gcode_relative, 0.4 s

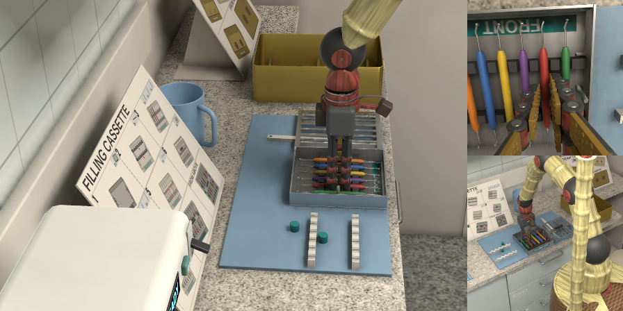R 595 -187 39, 0 0 -100, 26 97 0, 12. Camera 934 1060 884, -9 -85 -52, -99 13 -4

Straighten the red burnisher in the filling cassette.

G91 G1 X0.0 Y0.0 Z0.0 A0.1 B0.1 C0.0 S6.8
